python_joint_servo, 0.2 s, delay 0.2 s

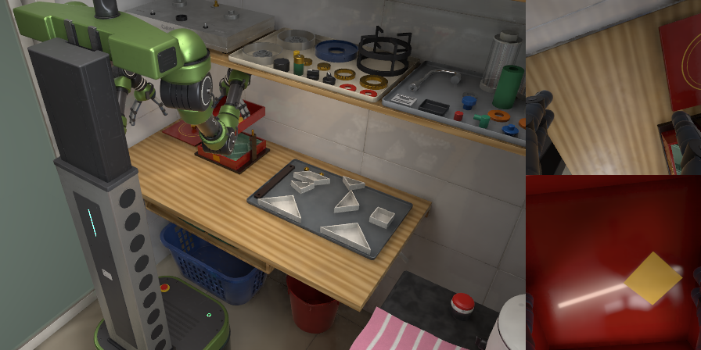R joints -21 31 90 38 -100 125, 588 44 202, 0 1 -100, -2 -100 -1, 126, tips 0 -94 135, 12 89 138, -12 89 138. L joints 31 -5 134 32 -101 140, 402 345 177, 0 0 -100, 91 -41 0, 126, tips 0 75 145, 12 -74 147, -12 -74 147. Torso joints 648. Base. Camera -796 -1097 1183, 66 47 -59, 57 -82 -1
right.servo_j([-0.364, 0.535, 1.564, 0.655, -1.745, 2.186])
right.gripper.move(0.126)
right.move_thumb(0.000, -0.094, 0.135)
right.move_index(0.012, 0.089, 0.138)
right.move_middle(-0.012, 0.089, 0.138)
left.servo_j([0.536, -0.082, 2.340, 0.563, -1.769, 2.439])
left.gripper.move(0.126)
left.move_thumb(0.000, 0.075, 0.145)
left.move_index(0.012, -0.074, 0.147)
left.move_middle(-0.012, -0.074, 0.147)
torso.move(0.648)
base.move(0.000, 0.000, 0.000)

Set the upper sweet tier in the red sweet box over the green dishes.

right.servo_j([-0.341, 0.493, 1.546, 0.703, -1.684, 2.137])
right.move_thumb(0.000, -0.109, 0.120)
right.move_index(0.012, 0.106, 0.126)
right.move_middle(-0.012, 0.105, 0.126)
